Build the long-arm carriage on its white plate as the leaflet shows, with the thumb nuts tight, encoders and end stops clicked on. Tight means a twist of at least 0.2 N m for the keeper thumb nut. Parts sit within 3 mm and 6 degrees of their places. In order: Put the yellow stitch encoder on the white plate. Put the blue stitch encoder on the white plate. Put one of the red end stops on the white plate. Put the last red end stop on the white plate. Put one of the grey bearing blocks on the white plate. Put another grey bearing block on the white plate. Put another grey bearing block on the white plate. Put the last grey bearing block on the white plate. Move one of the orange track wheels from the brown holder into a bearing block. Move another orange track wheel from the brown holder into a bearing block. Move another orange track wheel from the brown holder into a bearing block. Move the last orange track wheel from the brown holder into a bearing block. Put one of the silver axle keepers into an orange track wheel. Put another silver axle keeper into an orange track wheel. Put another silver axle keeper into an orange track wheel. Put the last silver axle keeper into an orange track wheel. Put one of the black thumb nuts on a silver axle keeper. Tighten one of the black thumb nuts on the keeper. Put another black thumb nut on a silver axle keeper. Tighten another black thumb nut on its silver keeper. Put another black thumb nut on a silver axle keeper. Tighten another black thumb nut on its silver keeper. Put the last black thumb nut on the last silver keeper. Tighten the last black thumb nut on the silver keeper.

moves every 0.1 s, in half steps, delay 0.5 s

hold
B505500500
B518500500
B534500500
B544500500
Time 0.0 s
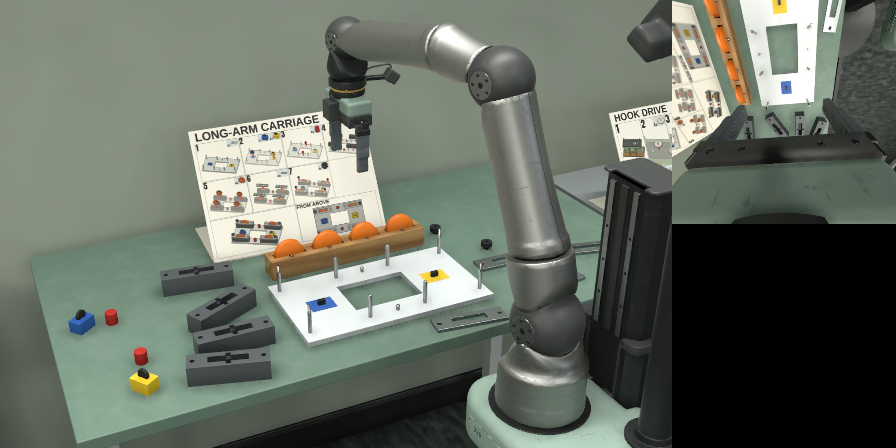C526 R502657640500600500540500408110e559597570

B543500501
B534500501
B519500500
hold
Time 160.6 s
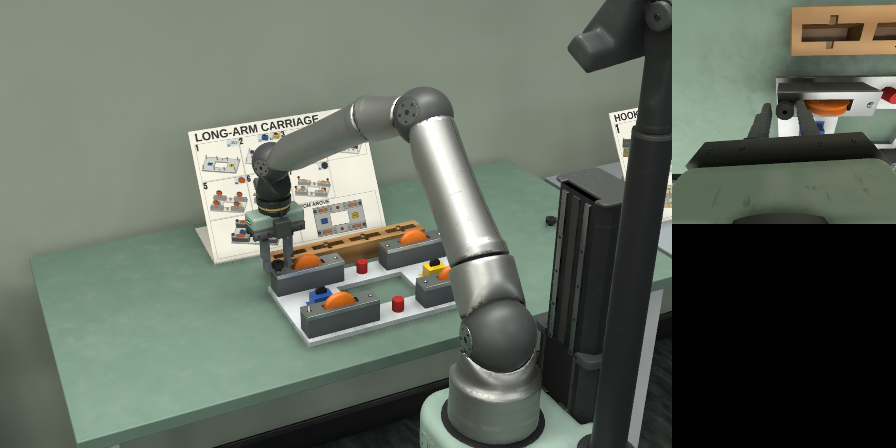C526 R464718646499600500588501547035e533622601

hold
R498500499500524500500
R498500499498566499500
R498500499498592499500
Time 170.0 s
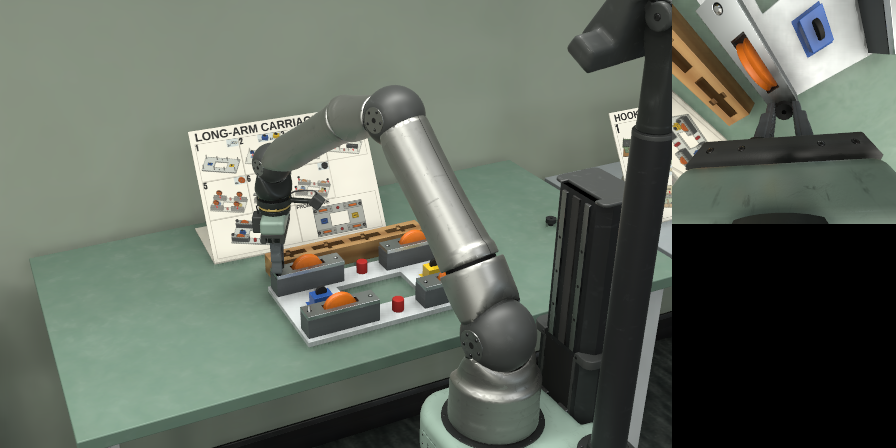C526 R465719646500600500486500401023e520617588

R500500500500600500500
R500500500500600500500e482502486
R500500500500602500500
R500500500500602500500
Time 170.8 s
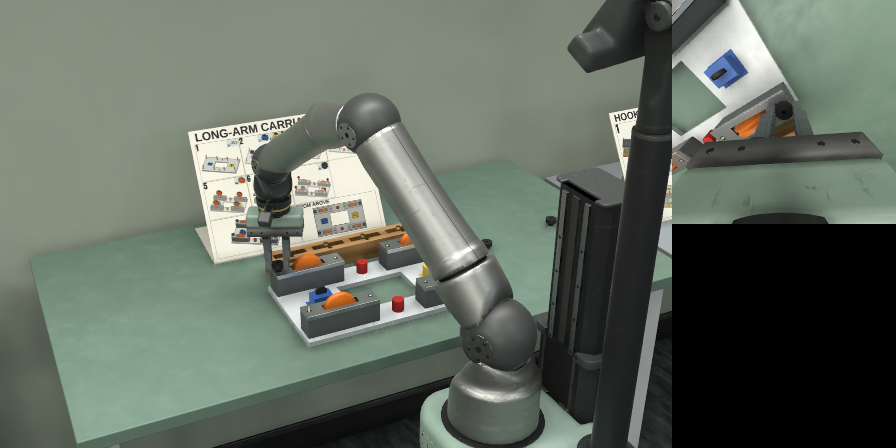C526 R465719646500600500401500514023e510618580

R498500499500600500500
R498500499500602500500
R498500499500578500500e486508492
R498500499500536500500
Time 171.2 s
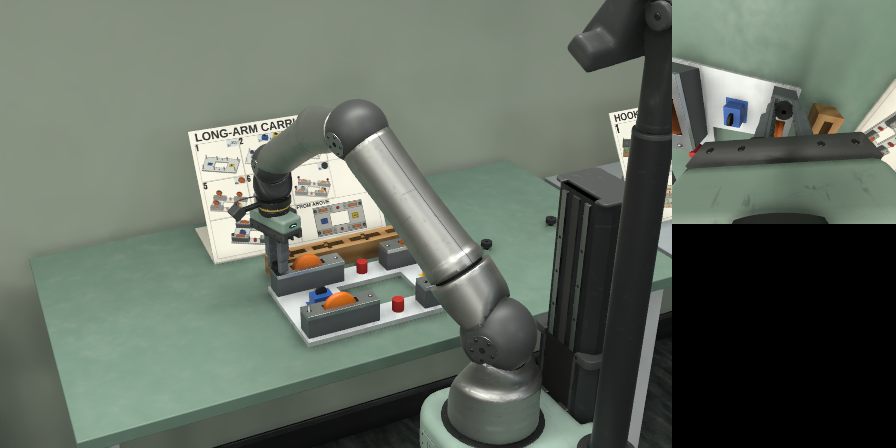C526 R465719646500600500440500580023e505619576

hold
hold
R498500499500498500514
R498500499500498500512
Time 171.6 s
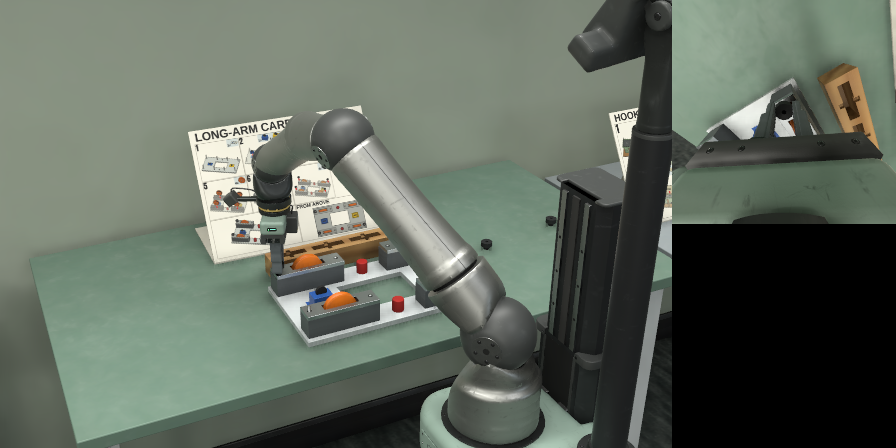C526 R465719646500600500514500599023e499621572

hold
hold
R502500501498492499500
R502500501498456499500
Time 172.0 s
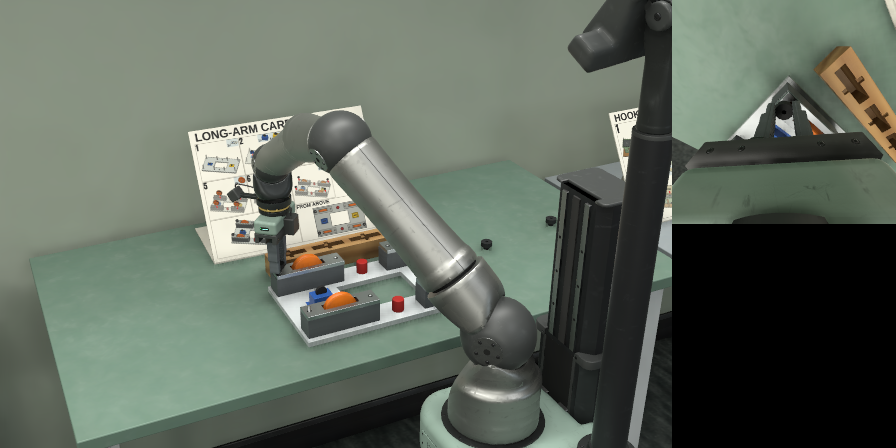C526 R465719646500600500530500595023e499622572

R502502501500418500500
R500500500502402501500
R500500500500400500500
R500500500500400500500
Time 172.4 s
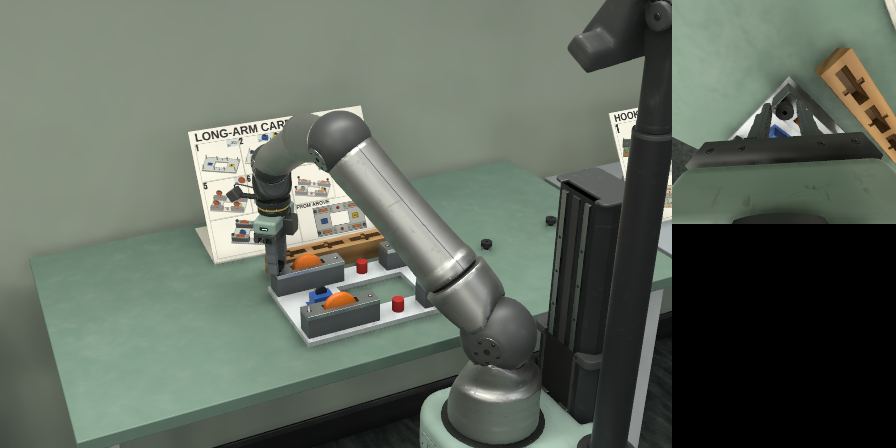C526 R464719646500600500529500596035e499622572

R500500500500398500500
R501498498500398500500
R500500500500400500500
R502500501500400500500
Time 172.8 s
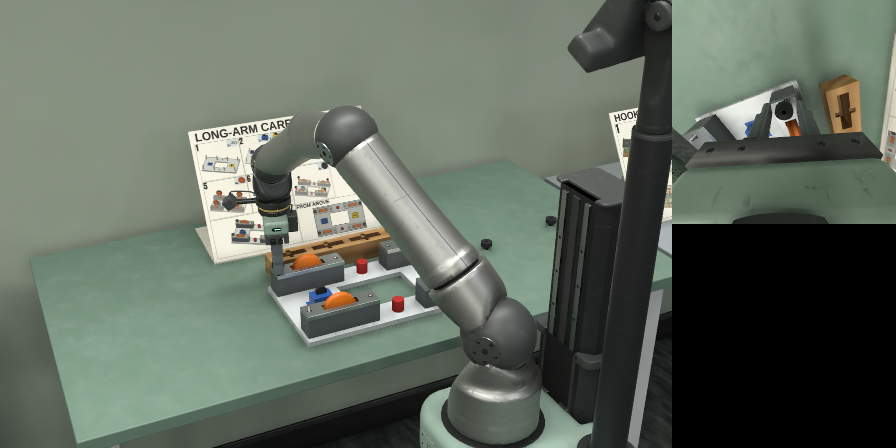C526 R464719646500600500477500597035e502620574

R501500503500400500500
R499500502500400500500
R498500499500398500500e527498524
R500500500500398500500
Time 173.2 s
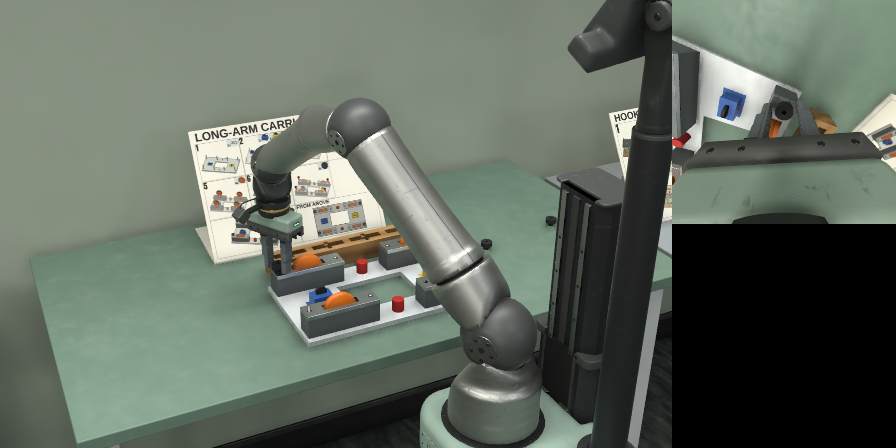C526 R464719646500600500415500552035e507618578

R502500501500400500500
R500500500500400500500
R500500500500400500500
R500500500500400500500
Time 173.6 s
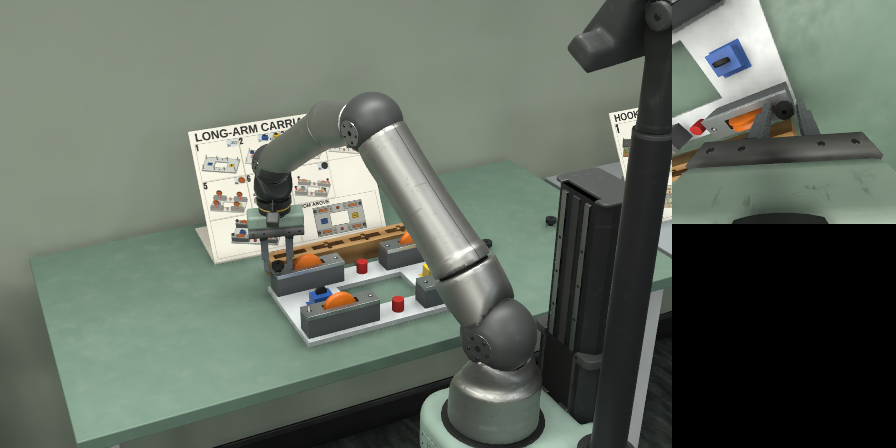C526 R465719646500600501403500478035e512617582

R498500499500400500500
R500500500500400500500
R500500500500398500500
R500500500500398500500
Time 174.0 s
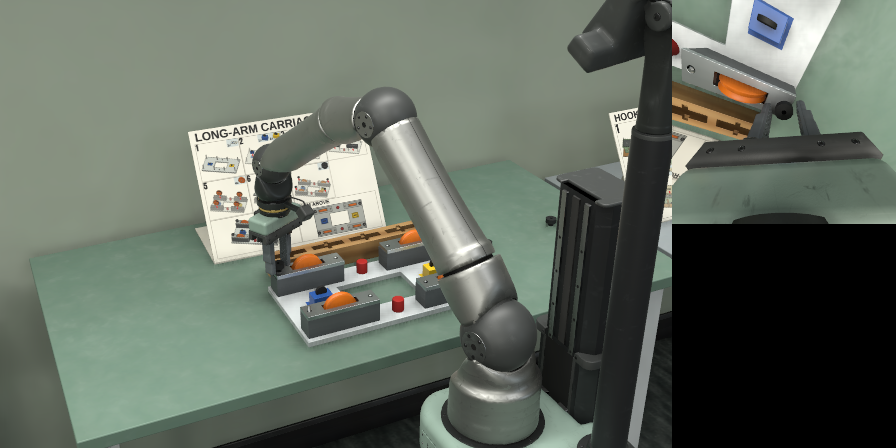C526 R465719646499600501448500415035e518617586

R500500500500400500500e525508525
R500500500500400500500
R500500500500400500500
R498500499500400500500
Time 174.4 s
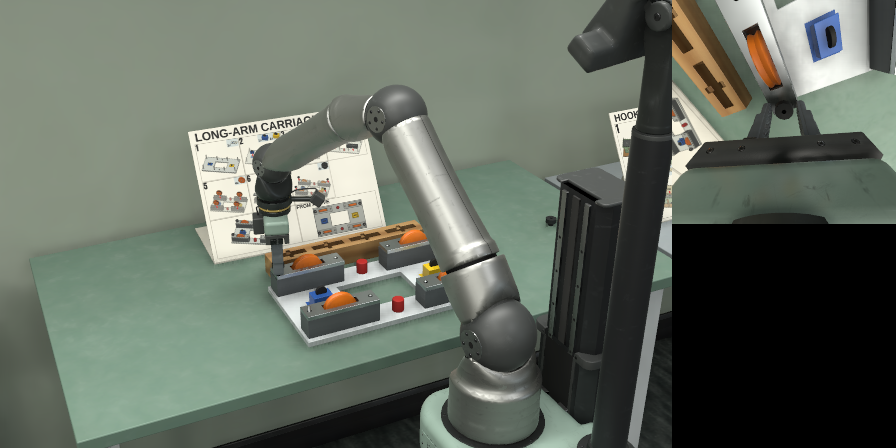C526 R464719646499600500523500403035e522618590

R500500500500398500500
R500502500500398500500
R500500500500406500500
R500500500500444500500
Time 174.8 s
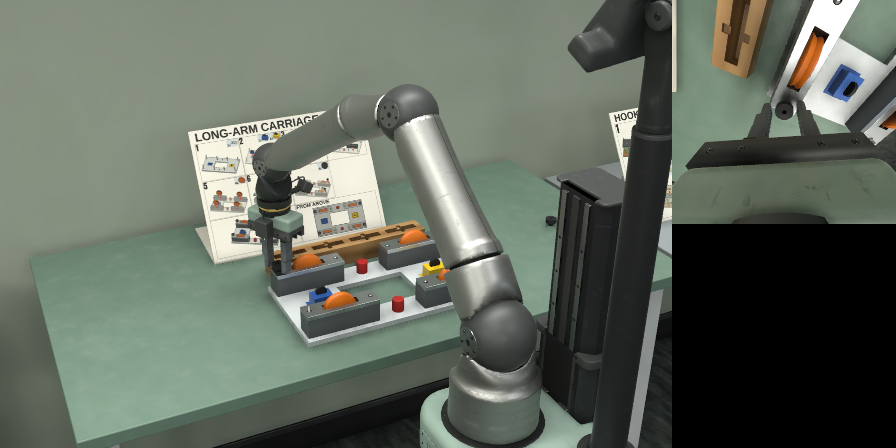C526 R464719646499600500585500447035e527619595

R500500500500482500500
hold
hold
R500500500499500502465
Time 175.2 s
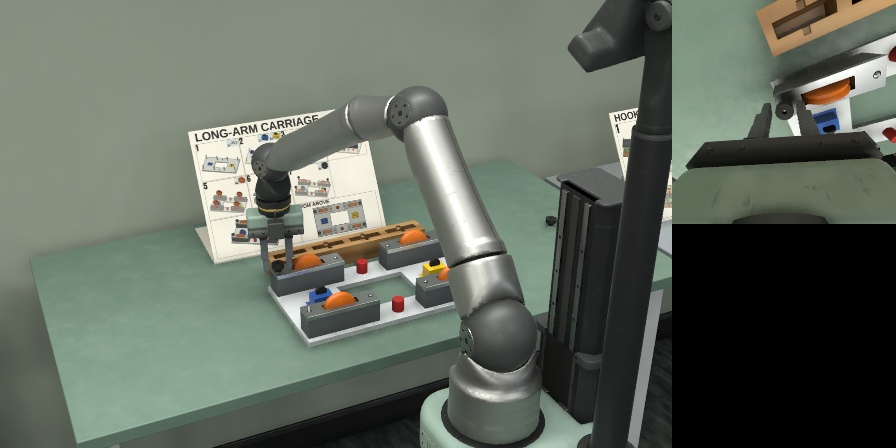C526 R464719646500600499597500523035e531621600

hold
hold
hold
hold
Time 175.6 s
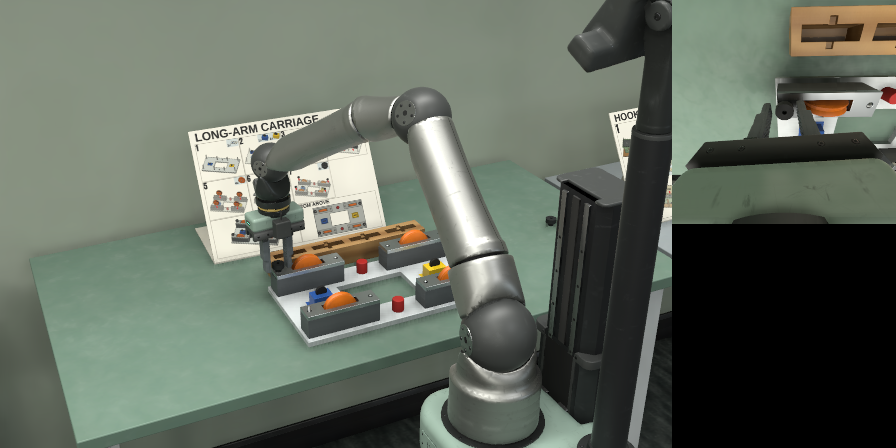C526 R464719646500600500588500547035e533622601

hold
R498500499500544500500
R500500500500588500500e486492486
R498500499500600500500
R498500499500602500500
R498500499500602500500
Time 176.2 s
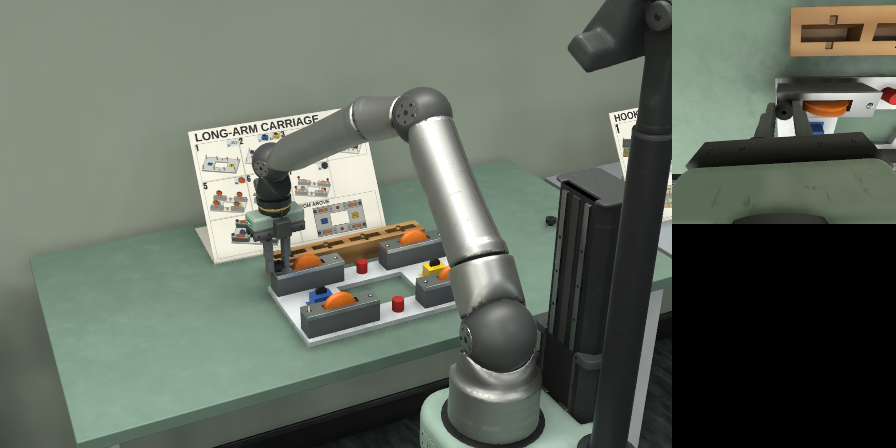C526 R464719646500600499588500547023e533622601

R498500499500602500500
R498500499500602500500
R498500499500600500500
R498500499500600500500
